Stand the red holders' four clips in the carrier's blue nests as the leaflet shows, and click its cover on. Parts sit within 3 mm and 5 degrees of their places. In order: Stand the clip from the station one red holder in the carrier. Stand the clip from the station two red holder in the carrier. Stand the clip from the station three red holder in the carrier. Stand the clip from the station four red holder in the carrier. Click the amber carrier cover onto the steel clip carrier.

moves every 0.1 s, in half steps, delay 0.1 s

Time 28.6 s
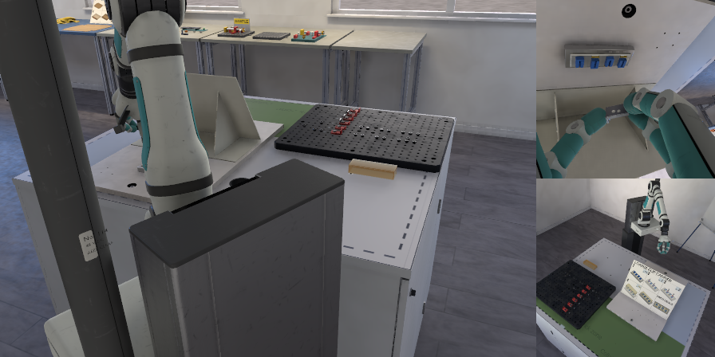C527 R412607546480582554461443573147t500382627i509499646m506508647r431595630l475493646e460515425

B512485500
B512485500
hold
hold
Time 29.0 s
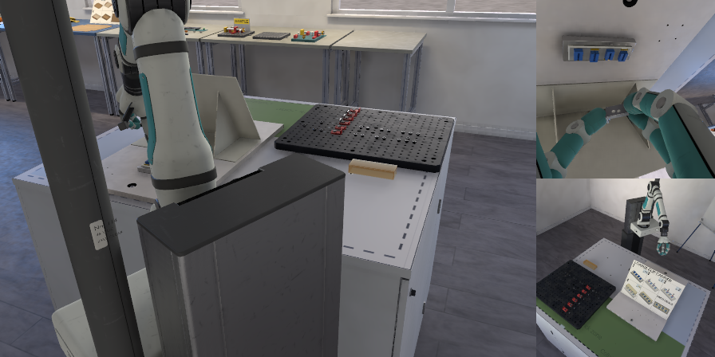C527 R414607553480582554462443573147t500382627i509499646m506508647r431595630l475493646e461515432

hold
hold
hold
hold
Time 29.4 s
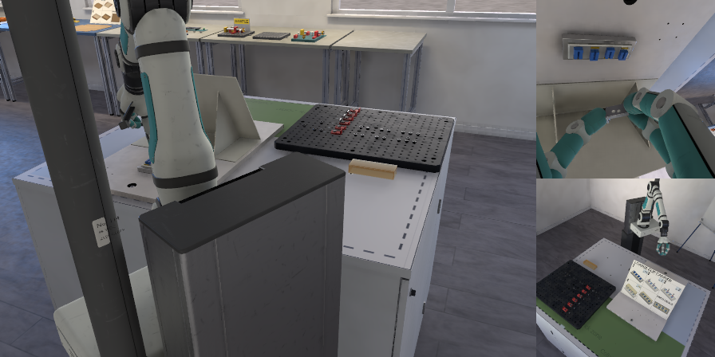C527 R414606552480582554462443572147t500382627i509499646m506508647r431595630l475493646e461515432

hold
hold
R503500500499498499500
R508514511493486490500
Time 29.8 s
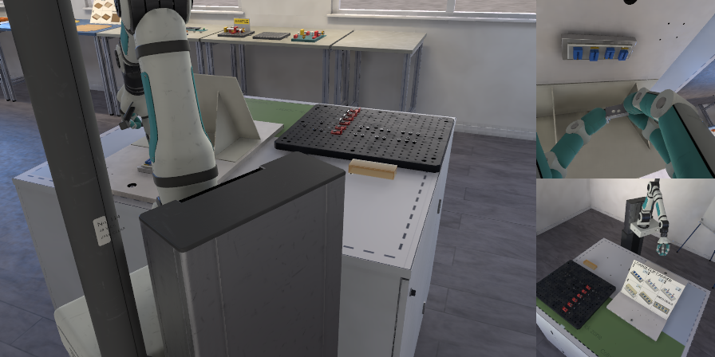C527 R414607552480582554461443573147t500382627i509499646m506508647r431595630l475493646e461515432

R515532524486474483500
R519546534481464477500
R522552540476456476500
R523556541475450477500
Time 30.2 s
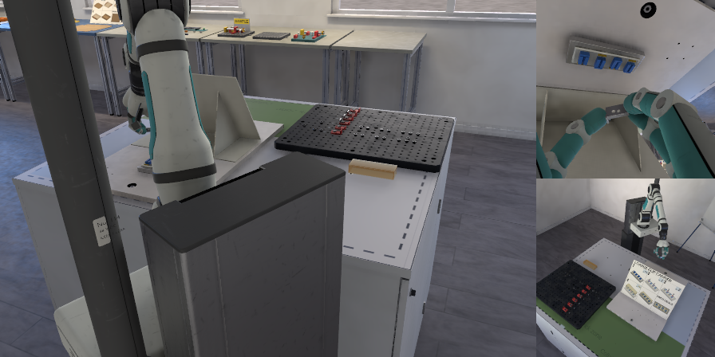C527 R416613557482589542443456569147t500382627i509499646m506508647r431595630l475493646e458518442

R525560543473446478500
R525560543473444481500
R525560543472446485500
R523556541473448490500
